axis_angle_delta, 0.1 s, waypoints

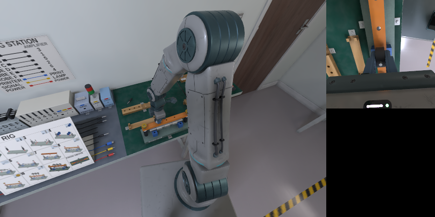R 411 106 144, 0 0 -100, -97 -23 0, 18. Base. Head -9 52. Camera -2 139 773, 61 -9 -78, -15 -99 0

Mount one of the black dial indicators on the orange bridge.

position: 0.0 0.0 0.1; rotation: 0.12 0.13 0.98 0.1; gripper: 2.6
base: 0.0 0.0 0.0
head: 0.1 0.0
